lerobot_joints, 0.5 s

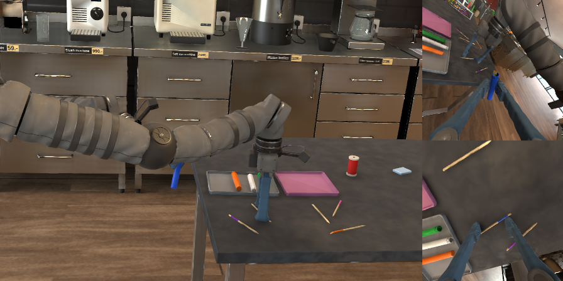R joints 67 24 -41 41 88 -120 -95, 698 -368 16, 0 0 -100, -64 -77 0, 60. L joints 52 15 -70 99 58 -37 51, 530 -221 119, 32 -89 -32, -71 -45 53, 14. Camera -271 -1370 699, 58 74 -35, 80 -60 7
{"right_j1.pos": 67.4, "right_j2.pos": 24.3, "right_j3.pos": -41.4, "right_j4.pos": 41.0, "right_j5.pos": 87.9, "right_j6.pos": -119.5, "right_j7.pos": -94.8, "right_grip.pos": 49, "left_j1.pos": 52.5, "left_j2.pos": 15.2, "left_j3.pos": -69.9, "left_j4.pos": 99.4, "left_j5.pos": 57.6, "left_j6.pos": -36.5, "left_j7.pos": 50.7, "left_grip.pos": 11}

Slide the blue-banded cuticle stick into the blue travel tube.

{"right_j1.pos": 67.4, "right_j2.pos": 24.5, "right_j3.pos": -41.4, "right_j4.pos": 41.1, "right_j5.pos": 88.0, "right_j6.pos": -119.8, "right_j7.pos": -96.9, "right_grip.pos": 49, "left_j1.pos": 52.5, "left_j2.pos": 14.9, "left_j3.pos": -69.7, "left_j4.pos": 99.4, "left_j5.pos": 57.0, "left_j6.pos": -37.2, "left_j7.pos": 51.1, "left_grip.pos": 0}
